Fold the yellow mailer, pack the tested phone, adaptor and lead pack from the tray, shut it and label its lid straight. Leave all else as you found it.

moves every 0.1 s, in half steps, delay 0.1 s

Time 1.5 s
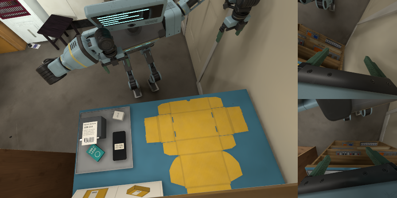C567 R445669368500600500594500533110e374636346 L600664405501600499594500533110e590628480

hold
R500496500e506508492 L500496500
R501484502e517518481 L501484502e502490501
R499472502e526518476 L501470502e502478501
R498462501e528508480 L501460502e501466502
R500450500e531498483 L498450501e498458501
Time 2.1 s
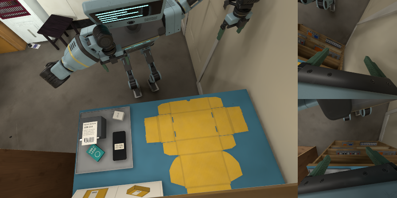C567 R444665369500600500594500533110e377639343 L600659405501600499594500533110e590625480

R500448500498500501500e530492487 L498448501e498456499
R500456500e517482495 L500456500e498458501
R500462500500500500500e505470503 L502460499498500501500e499460502
R500462500e500464506 L500460500e499460502
R500458500e498458507 L500458500e498458499
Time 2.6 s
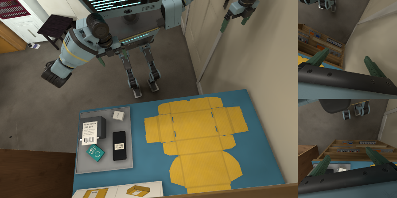C567 R444652369500600499594500533110e383635341 L600646405500600499594500533110e589613480

R500458500e498458507 L499458498e498458499
R500462500e498460507 L499462498e498460499
R500464500e498462507 L500464500e498462501
R500460500e498460507 L500462500e498460501
R501460498e498460507 L500460500e499460498
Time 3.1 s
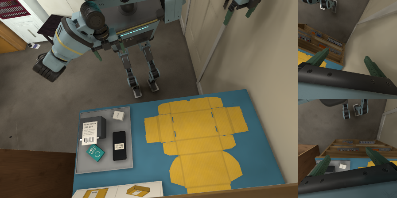C567 R444641369500600499594500533110e382624343 L599635405500600499594500533110e589602480

R501468498e495464505 L502468499502500499500e501464498
R499480498e495474504 L501480498e504470499
R499494498e496490501
R500502500502500501500e498498501 L500502500
hold
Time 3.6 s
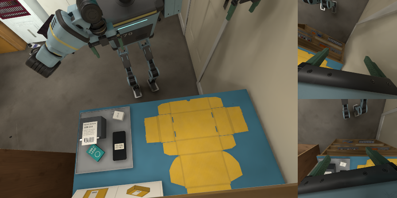C567 R445635368500600500594500533110e381616344 L600629405501600500594500533110e589594479

hold
hold
R500498500 B501500500
B507497500
B518493501
B531489502
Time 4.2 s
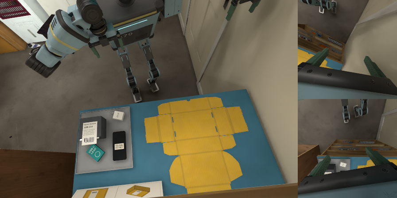C567 R445635368499600500594501533110e381616343 L600629405501600499594500533110e589594478

B542485503
B550482503
B555480503
B558479503
B558479504
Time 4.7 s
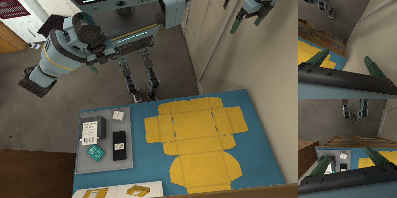C567 R445635346499600500594501534110e382616317 L600629384501600499594500534110e589594455

B555480504
B550482503
B542484502
B532488502
B521492502
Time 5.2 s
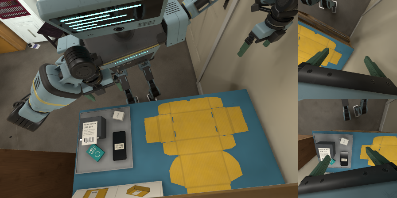C567 R446635311499600501594501535110e383616286 L600629351501600500593499535110e588594426

hold
hold
hold
hold
hold
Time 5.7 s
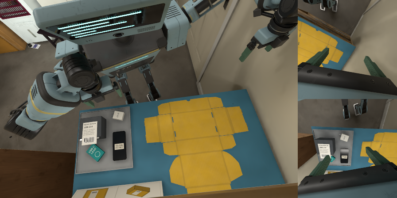C567 R447635306499600500594501535110e384616280 L601629347501600499593500536110e588594421

hold
hold
hold
hold
hold
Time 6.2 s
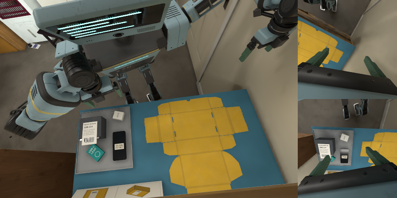C567 R447635306499600500594501535110e384616280 L601629346501600499593500536110e588594421

L459500495
L417500492
L400498491
L402498490
L402500490
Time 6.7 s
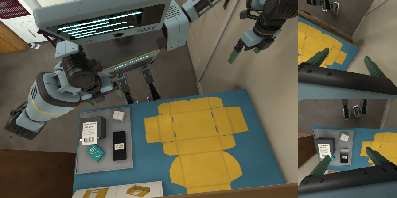C567 R447635306499600500594501535110e384616280 L586629345501600499593499536110e586591421

L402500490
L402500490500500500500
L402500490
L402500490e473468472
L408500491e490482463
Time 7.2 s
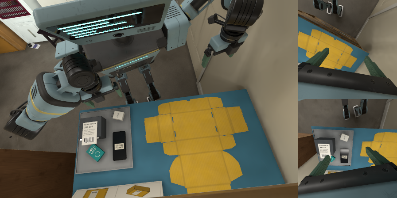C567 R447635306499600500594501535110e384616280 L559629342502600499593499536110e578580417

L444500493e501496473
hold
hold
hold
hold
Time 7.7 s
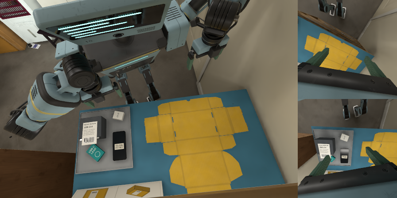C567 R447635306499600500594501535110e384616280 L547629340501600499593499536110e577578412

hold
L504498501498498501500
L509494502496498501500
L513490503495498504500
L518486503491498505500
L521482507489498505500e511518532
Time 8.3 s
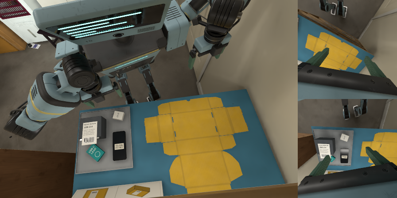C567 R447635306499600500594501535110e384616280 L548628340499600497593502537110e578580414

L525482508487498506500e512520534
L527480507486496508500e516528535
L532480510484496509500e519536536
L534478511482498509500e521542538
L535478513480498512500e523550537
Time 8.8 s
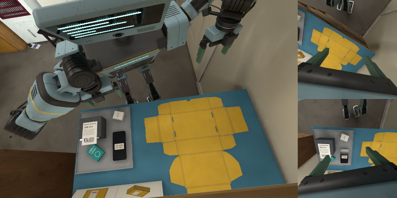C567 R447635306499600500594501535110e384616280 L554623342494599485592512539110e582587424

L537480512480498512500e522554535
L539482512479500512500e525562530
L536484511479502512500e526566526
L536486509477504513500e526570520
L533488507475506515500e526576511
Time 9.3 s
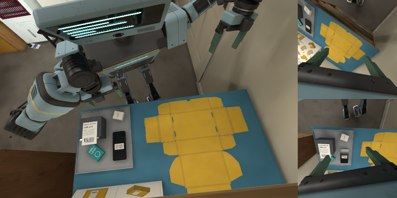C567 R447635306499600500594501535110e384616280 L566617346482592464589531535110e589603433

L530490504475508515500e527580501
L529494498477510515500e528582488
L523496492477512513500e526580476
L516498483477514513500e526576466
L512502476479516512500e522570454
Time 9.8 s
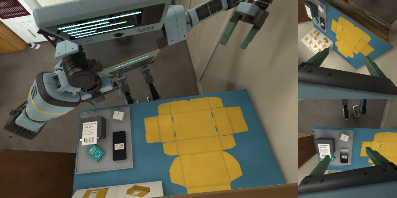C567 R447635306499600500594501535110e384616280 L574614347466577446585550518110e597626431

L507506465483518513500e521566442
L500514454489518512500e517556429
L492522444496516509500e513544421
L485530438504514507500e508532419
L480534435509512504500e504522424
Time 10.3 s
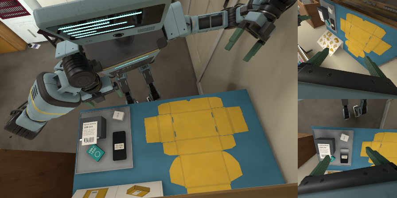C567 R447635306499600500594501535110e384616280 L575618336449565444580560497110e602643414

L476542436515510500500e501510429
L474546439518508499500e498506434
L471544442520506496500e496496433
L468542445521506492500e493492438
L464542448520506488500e491486438
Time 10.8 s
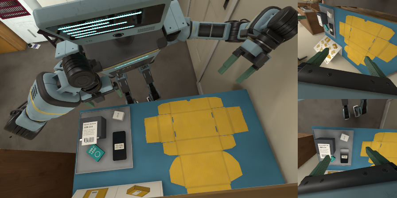C567 R447635306499600500594501535110e384616280 L569629319444571459579562499110e602645394

L464540452519506486500e489482441
L465538458518506484500e488478443
L468532461518506482500e485478446
L471530463515504481500e483474449
L472530466515502479500e483470453
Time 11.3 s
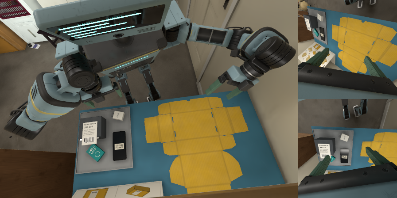C567 R447635306499600500594501535110e384616280 L559640306452585477586550504110e599640377

L475528472515502479500e481470455
L481522476512502478500e484472465
L483522478511502478500e482468466
L486518481509500479500e484470471
L491512484507500479500e485474475
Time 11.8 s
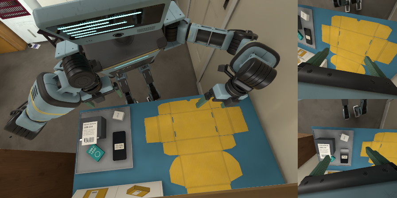C567 R447635306499600500594501535110e384616280 L553647298469595490595531508110e594632366

L494514487509500481500e485476477
L497508488506500484500e484474480
L499508490504500484500e487482485
L500508492504498486500e488482487
L500506494505498488500e488480487
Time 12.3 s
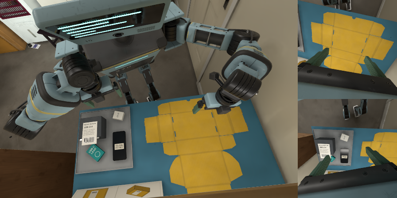C567 R447635306499600500594501535110e384616280 L551650295485599496598516509110e590626360

L500504494504500491500
L499502496500500494500
L499500498501500496500
L500500500
hold
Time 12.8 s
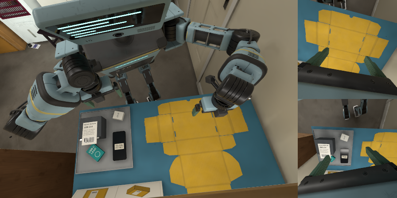C567 R447635306499600500594501535110e384616280 L551651293494600500599506510110e588623357

hold
R536520481500504500500e511490501 L521514488e504488507
R574540460501508498497e521476502 L540526474500500500497e503492510
R588548452501510498500e530468504 L551530469e501506502
R588548452499510496500e538468504 L549532467498500501496e499514498
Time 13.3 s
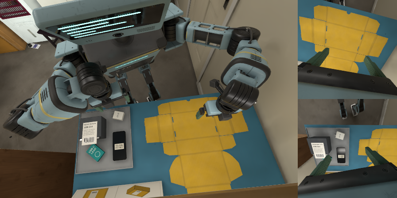C567 R454639302500600501595500532107e386613280 L556654291495600500599505510109e588621358

R586548453499508496500e553488497 L548532470
R586548453499508496500e564510490 L546532470
R586550451499510496500e568522489 L547532468500498500500
R588548450499510496496e571522493 L547532468500498500497
R586550453499510496500 L546534470500500500500
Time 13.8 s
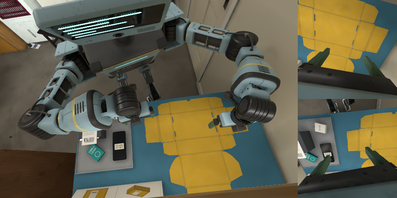C567 R480654288502600501597498523107e402612279 L571664281494600500599506511102e587625356

R587548455499510496500 L542532472
R587550455501510496500 L538536473
R584550453499508496500 L534538474
R580554452499508496500 L528542475
R572558455499508496497 L523544477498500501497
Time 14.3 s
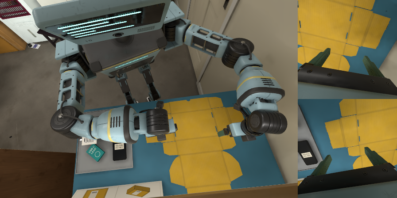C567 R503667275504600501599496515103e422619280 L581674274494600500599506510102e584629351

R553566458499506498500 L515546479498500501497
R533574462499504498500 L509546481
R514582463 L507548481
R501578468 L505544482
R497548482 L506528490
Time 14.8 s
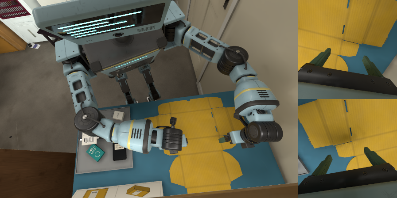C567 R513687264505600501599495510100e435630282 L585687269494600499599506510099e580635346

L503508497
R501500502
R501500502
R500504500 L498504501
R501520498 L497522503
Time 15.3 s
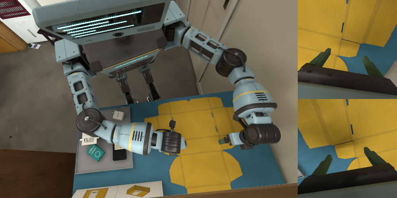C567 R513691263506600501599494511100e435634282 L586690268494600499599506510099e579637345

R502536499 L493538506e508512508
R502538499 L493540506
R500532500 L497534505
R500524500 L499528502
R500520500 L500524500
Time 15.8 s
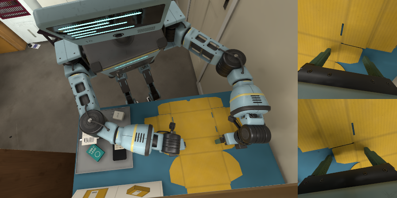C567 R513699263506600501599494510100e436638282 L584699269494600499599506510099e581641346

R500516500 L500514500
hold
hold
R513508503 L489506497
R523502502 L479500498
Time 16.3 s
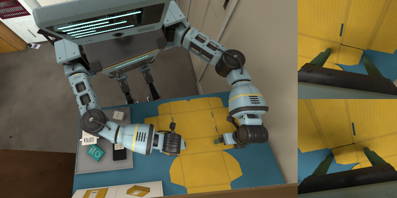C567 R513699263504600500599496511100e437639283 L584700269496600499599504510099e581642346

R524496504 L479494498
R513490501 L491490496
R510486491 L488486487
R507488481 L487488477
R506488477 L487488470
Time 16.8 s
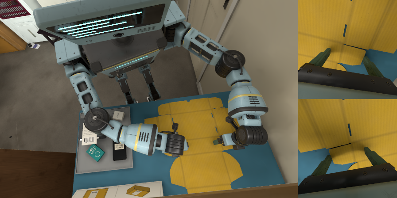C567 R516698262504600501599496510101e440638284 L582698268496600499599505511100e580641345

R508484477499500496489 L487484470499502502490
R511470487 L486472481
R516460500501500496477 L481462491499502504475
R522458504502498491500 L475460492500502508500
R533462505502498485476 L465468493500502515476
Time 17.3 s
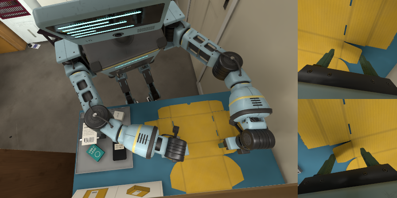C567 R515690257504600500600496509074e442635285 L582690264496600499599504511074e575638341

R537472506503500481500 L462474492497502519500
R545482506503500474479 L456484492497504526479
R550494507504498470500 L454496492499502532500
R552508506503498468489 L452508491498502536489e497512497
R549524505503500468500 L452522491497502534500
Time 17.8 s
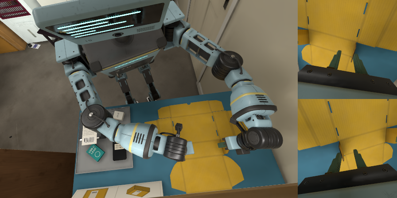C567 R525681258523597502597477510031e441632285 L572682263477597497597523511031e574635340

R547538505504500470500 L456534492496500530500
R538552504504500478500 L463548494498500523500
R534548501503500482500 L469546494499500517500
R521540502501500489500 L477540498499500511500
R511536501500500494500 L487534499500500506500
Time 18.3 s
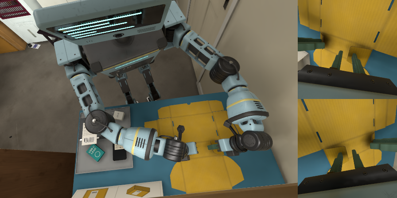C567 R536692260543590505590457509030e440642284 L562692261457590495589544510030e574643340

R506522500 L494522500
hold
hold
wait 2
R477466498498500509500e492466492 L528468503499500490500
R449432498498498521509 L555434510500498479509
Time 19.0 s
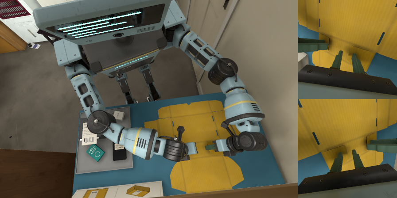C567 R537695260545589505589455509030e440645285 L561696261455589495589545509030e573646340

R432420503497498528500 L568420518503498472500
R430432516499500532528 L566432529504498470526
R436452537499500532500 L557452548504498470500
R445476563498500530527 L543476571504500472527e561476570
R457498583498500523500 L527500588504500476500
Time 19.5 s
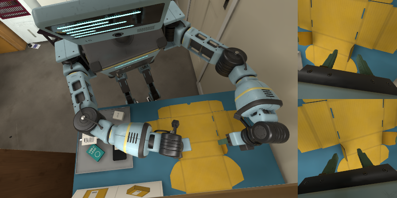C567 R521678263522597503597478511060e434629282 L576679268478598497597522512060e580634346

R467512590499500517515 L512514594501500483516
R473526595499500513500 L505526598501500489500
R479530593500500508505 L500532598503500495505
R483534594502500506500e499498498 L497536594501500498500e537512587
R482538592501500504505e504502499 L497538592502500499505e530510585
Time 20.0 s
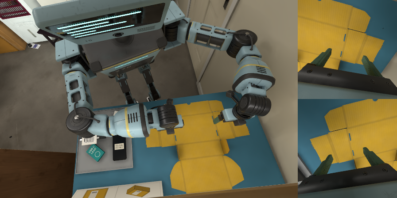C567 R512682287508600500599492511095e430627281 L580682293493600498599507512095e596636370

R483538588 L496540588
R487542579 L496544580
R492550552 L496550553
R498554523 L498554523
R500544506 L497546505
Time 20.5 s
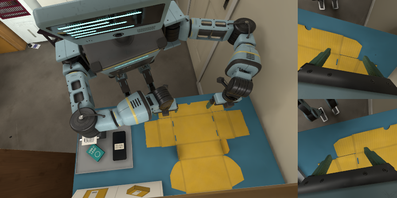C567 R508693309506600500599494511100e432630281 L579694315494600499599506512100e602639390

R500530500 L500530500
R500514500 L500514500
R500510500
hold
hold
